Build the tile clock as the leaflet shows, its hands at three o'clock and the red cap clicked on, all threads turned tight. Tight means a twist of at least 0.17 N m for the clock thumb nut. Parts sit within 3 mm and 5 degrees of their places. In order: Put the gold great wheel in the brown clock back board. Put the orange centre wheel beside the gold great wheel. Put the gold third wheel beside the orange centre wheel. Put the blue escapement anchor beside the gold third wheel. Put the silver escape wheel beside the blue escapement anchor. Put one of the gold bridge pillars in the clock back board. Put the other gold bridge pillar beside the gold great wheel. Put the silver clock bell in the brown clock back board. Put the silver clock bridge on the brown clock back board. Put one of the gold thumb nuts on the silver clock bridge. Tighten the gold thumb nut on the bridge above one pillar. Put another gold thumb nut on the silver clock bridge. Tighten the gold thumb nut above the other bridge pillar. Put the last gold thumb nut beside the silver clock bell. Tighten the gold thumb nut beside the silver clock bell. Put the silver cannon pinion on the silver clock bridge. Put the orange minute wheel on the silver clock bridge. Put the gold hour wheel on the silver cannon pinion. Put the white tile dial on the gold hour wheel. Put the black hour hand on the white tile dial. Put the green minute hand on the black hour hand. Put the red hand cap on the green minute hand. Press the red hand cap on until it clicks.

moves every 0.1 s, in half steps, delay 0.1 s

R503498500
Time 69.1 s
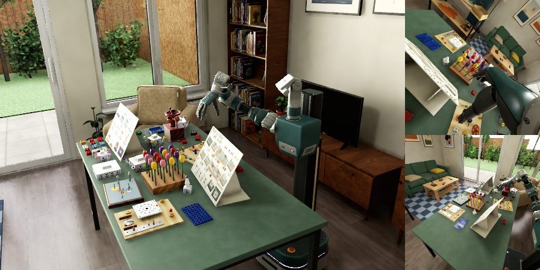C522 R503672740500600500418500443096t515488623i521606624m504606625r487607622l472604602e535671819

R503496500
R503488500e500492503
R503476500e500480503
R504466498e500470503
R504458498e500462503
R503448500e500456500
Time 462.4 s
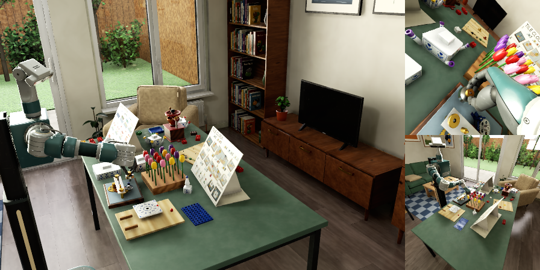C522 R389734695500600500583500556012t509532624i525559625m507560625r490540559l479540553e405668608

R499500502500500500500t512531487i496486494m498484492
Rt513531487r500501499l500501499
Rt510524491i498490496m500489495
Rt504508498i499497499m500497499
Rt500499500i500501500m500501500r500499501l500499501
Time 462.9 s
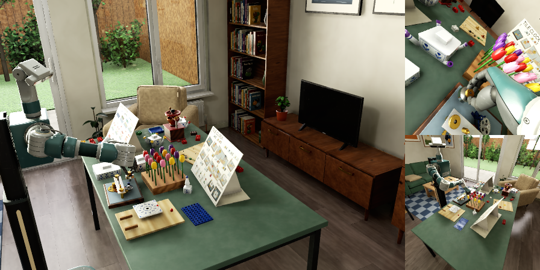C522 R389734695500600500584500554012t510532624i524559625m506559625r490541556l478541551e405668609

Rt500499500i500501500m500501500
Rt500499500i500502500m500502500
Rt501499500i500503500m500503500
Rt501497500i500504500m500504500
hold
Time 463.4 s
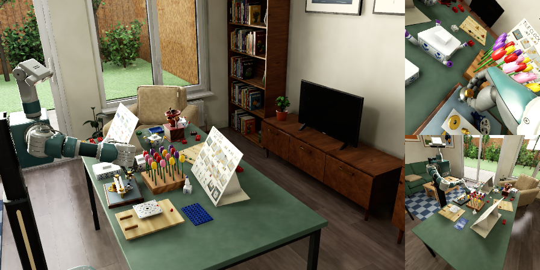C522 R389734695500600500584500554018t509529624i524562625m506561625r491540557l478540552e405668609

hold
Rt502500500i500501500m500502500r500500502l500500502
R497498500500494500500t503501500r499501505l501498503
R497498500500464500500t504501500r500500505l501499505e510478475
R498500499500430500500r500500503
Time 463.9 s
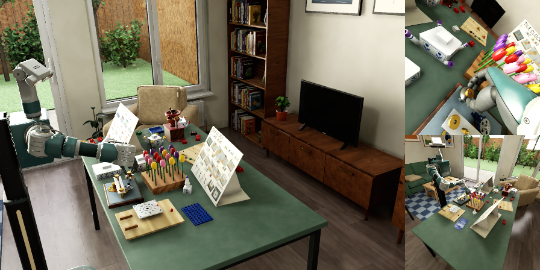C522 R389734695500600500582500557023t512527624i524565625m506566625r490541561l478539555e405668608

R498500499501412498500i499501500r500500502l500500503e518452447
R497498498503414500500r500500502
R497496500503444500500r500500502l500500502
R499496502502476501500r500500502
hold
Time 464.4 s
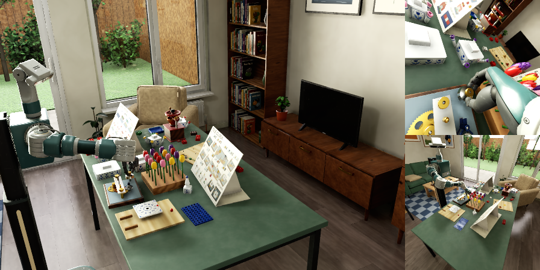C522 R389734695500600500534500594024t514527624i523566625m506566625r490540565l478539559e409658599

R497500500500500500500t501502500i500498500m500497500
R497500500t501504500i500496500m500495500
Ri500496500m500495500
Rt500499500i500496500m500495500
Ri500499500m500499500
Rt501511497i499495498m500495497r500500499l501500499
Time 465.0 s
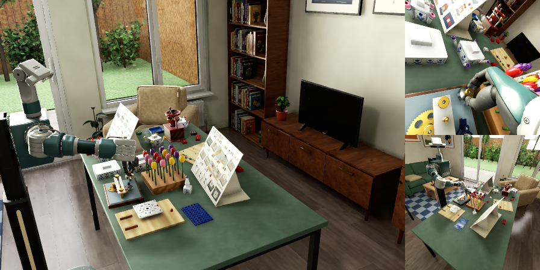C522 R389734695500600500533500594019t515528624i524562626m506561626r490541566l478539560e409657599

Rt502523493i499490497m499490495r500500497l501500497
Ri499491497
R497498500500506500500t502521493i498490497m500490496r500500497l501500497
R496500502498536499500t502521493i498489496r500500497
R498500503498570499500l500500498e491542528
R499500502498588499500t503523491i498488495m499489495r500500497l500500498
